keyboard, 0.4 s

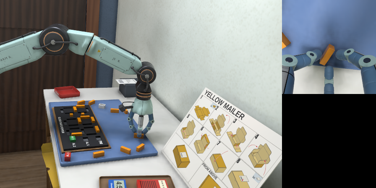R 52 574 1092, 0 100 0, 4 0 100, 30, tips 0 -23 147, 19 12 147, -20 12 147. Base. Camera 1463, 4 35 94, 99 -10 0

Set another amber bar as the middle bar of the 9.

> f4
